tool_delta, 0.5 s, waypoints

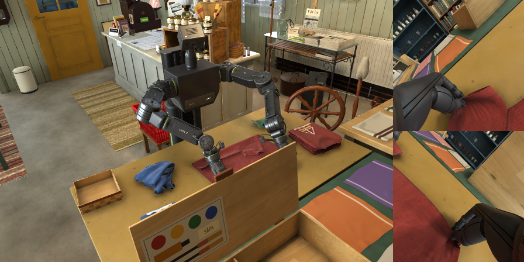R 54 872 985, 0 100 -1, 55 -1 -84, 0, tips 13 32 105, 18 43 106, 4 41 106, -11 38 102, -23 40 92. L 343 868 1076, 0 100 0, -55 0 84, 0, tips 13 -36 104, 19 -42 106, 3 -40 106, -11 -38 102, -24 -40 92. Base. Camera 888, -4 52 86, 100 8 0

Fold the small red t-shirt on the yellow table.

R499495476494500500500t506540473i497475486m501487492r500500500l500500500 L500512456504500500500t506462473i495526485m502513492r500500500l500499500 B500500500
